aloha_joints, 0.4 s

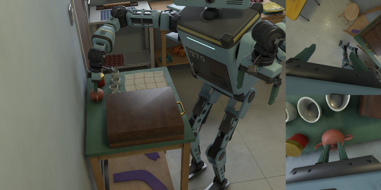R joints 118 62 -111 96 -99 69 -112, 529 -415 72, 14 -9 -99, 52 86 -1, 26. L joints 27 121 19 109 128 -98 27, 354 416 404, 0 0 -100, 0 -100 0, 110. Torso joints 432. Base. Camera 1104 803 998, -47 -64 -60, -78 63 -6
[0.473, 2.120, 0.337, 1.909, 2.226, -1.715, 0.469, 1.00, 2.064, 1.078, -1.943, 1.668, -1.729, 1.203, -1.961, 0.24, 0.432, 0.000, 0.000, 0.000]

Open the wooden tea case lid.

[0.472, 2.120, 0.337, 1.909, 2.226, -1.714, 0.468, 1.00, 2.152, 1.105, -1.879, 1.789, -1.690, 1.345, -1.722, 0.24, 0.432, 0.000, 0.000, 0.000]
